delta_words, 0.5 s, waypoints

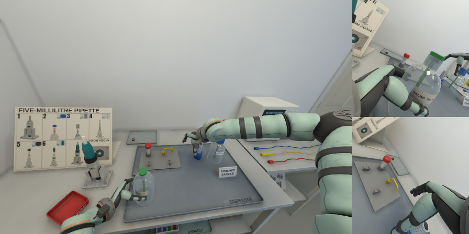R 99 401 445, -4 100 5, -47 -6 88, 81, tips 12 -10 103, 17 88 105, 3 90 106. L -94 472 279, 92 26 30, 31 0 -95, 76, tips 13 4 104, 18 -86 105, 4 -83 106. Base. Head -25 18. Camera 541, 4 47 88, 100 -8 0

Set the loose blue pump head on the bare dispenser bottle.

R right 16 down 5 near 5 tipnear 3 cw 5 tipright 2t500500500i500502500m500500500 L right 0 tipaway 0 close 15t501475501i500508502m500509500 B500500500
